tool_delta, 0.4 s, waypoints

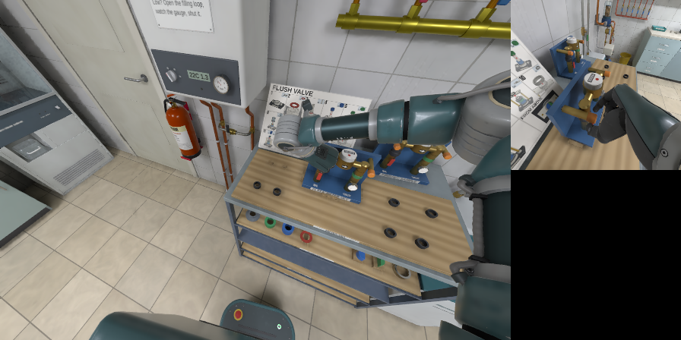R 222 419 410, 19 86 47, 93 0 -38, 15, tips 15 26 124, 15 67 125, 7 45 66, -10 41 59, -22 40 54. Base. Camera 1448, 0 75 66, 100 0 0

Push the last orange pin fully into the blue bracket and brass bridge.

R488499479500500500499t500500500i500500500m500500505r500500506l500500503 B500500500
